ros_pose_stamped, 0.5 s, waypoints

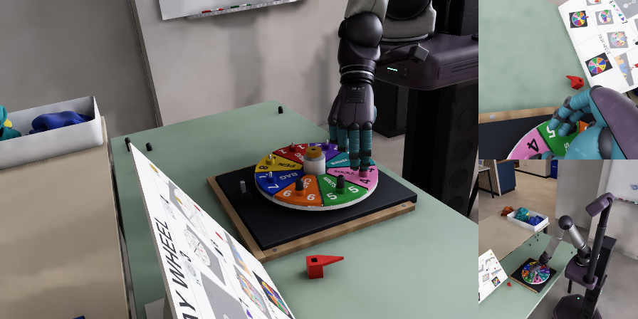R 363 265 97, 0 0 -100, 65 76 0, 25, tips 15 27 124, 24 67 125, 7 67 125, -10 40 66, -21 39 59. Base. Camera 758 813 448, -25 -86 -45, -93 34 -12
pose: {position: {x: 0.3635, y: 0.2655, z: 0.0966}, orientation: {x: -0.346, y: -0.938, z: 0.000, w: 0.000}}
gripper: {position: 0.0253}
thumb: {thumb_x: 0.0153, thumb_y: 0.0270, thumb_z: 0.1241}
index: {index_x: 0.0238, index_y: 0.0672, index_z: 0.1251}
middle: {middle_x: 0.0066, middle_y: 0.0674, middle_z: 0.1254}
ring: {ring_x: -0.0097, ring_y: 0.0402, ring_z: 0.0661}
little: {little_x: -0.0215, little_y: 0.0389, little_z: 0.0594}
base: {forward: 0.0000, left: 0.0000, turn_left: 0.000}

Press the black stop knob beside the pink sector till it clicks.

pose: {position: {x: 0.3619, y: 0.2631, z: 0.0875}, orientation: {x: -0.346, y: -0.938, z: 0.001, w: -0.001}}
gripper: {position: 0.0278}
thumb: {thumb_x: 0.0144, thumb_y: 0.0244, thumb_z: 0.1255}
index: {index_x: 0.0237, index_y: 0.0678, index_z: 0.1251}
middle: {middle_x: 0.0068, middle_y: 0.0676, middle_z: 0.1253}
ring: {ring_x: -0.0098, ring_y: 0.0402, ring_z: 0.0657}
little: {little_x: -0.0213, little_y: 0.0389, little_z: 0.0594}
base: {forward: -0.0001, left: -0.0001, turn_left: 0.000}
